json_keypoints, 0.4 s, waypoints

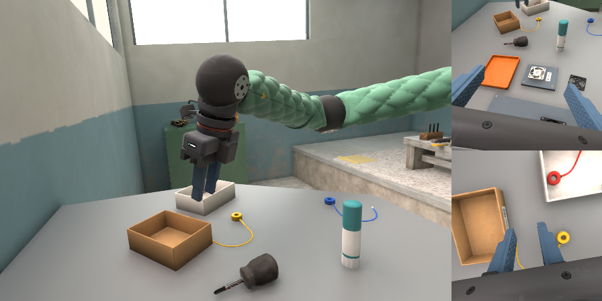R 962 -115 80, 23 -18 -96, -62 -79 0, 30. L 740 284 133, 44 -80 -41, -89 -33 -33, 110. Camera 945 380 260, -6 -98 -21, -99 8 -7
{"right": {"points": [934.3, -93.2, 194.3, 977.5, -95.1, 79.6, 946.7, -134.4, 79.5]}, "left": {"points": [686.7, 379.9, 182.2, 682.1, 263.0, 112.0, 797.5, 305.3, 154.3]}}

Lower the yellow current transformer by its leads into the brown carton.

{"right": {"points": [935.5, -87.8, 184.0, 977.8, -92.2, 69.0, 944.2, -129.1, 68.9]}, "left": {"points": [686.5, 379.8, 182.3, 682.0, 262.9, 112.0, 797.3, 305.2, 154.5]}}
